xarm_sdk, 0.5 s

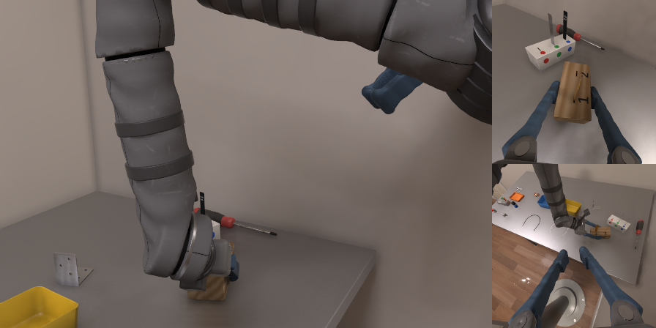R 241 317 344, -12 69 -71, 98 17 0, 24. L 348 560 33, 82 0 -57, 1 -100 1, 59. Camera -380 412 431, 95 12 -28, 12 -99 0
right.set_servo_cartesian([241.3, 317.4, 343.9, -179.7, -44.5, 99.7])
right.set_gripper_position(165)
left.set_servo_cartesian([347.5, 560.1, 33.2, 179.4, -55.0, 0.9])
left.set_gripper_position(403)

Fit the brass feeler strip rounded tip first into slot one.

right.set_servo_cartesian([241.2, 317.3, 343.8, -179.6, -44.5, 99.8])
left.set_servo_cartesian([347.6, 560.0, 29.6, 179.4, -55.0, 0.9])
left.set_gripper_position(658)
